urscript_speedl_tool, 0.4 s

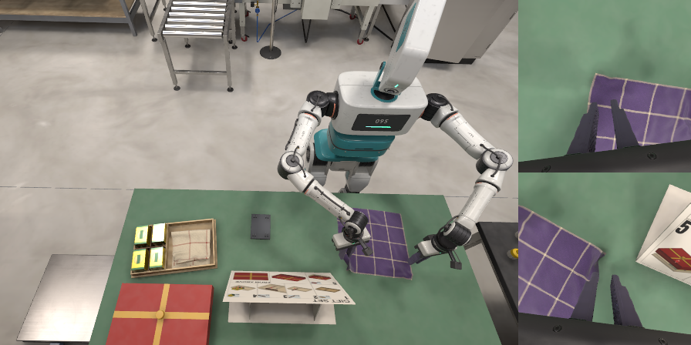R 378 1133 320, 10 98 -15, -97 7 -25, 22. L 657 1130 296, -9 99 -8, -98 -11 -19, 22. Base. Camera 2017, 2 84 53, 100 -2 0

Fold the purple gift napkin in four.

speedl(in_tool([-0.065, -0.038, -0.011, 0.09, -0.17, -0.86]), a=5) # right
rq_move(211) # right
speedl(in_tool([-0.081, -0.031, -0.007, 0.02, -0.14, 1.14]), a=5) # left
rq_move(204) # left
set_base([0.000, 0.000, 0.000])
